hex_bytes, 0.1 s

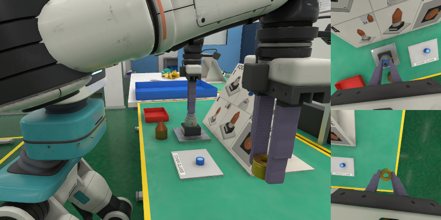R 155 181 288, 0 100 0, 8 0 -100, 39. L 95 227 759, 0 100 0, 0 0 -100, 24. Base. Camera 1139, 0 29 96, 100 1 0

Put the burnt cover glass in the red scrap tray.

800800800800800800CE17DF7D27AD800800800DCD800800800
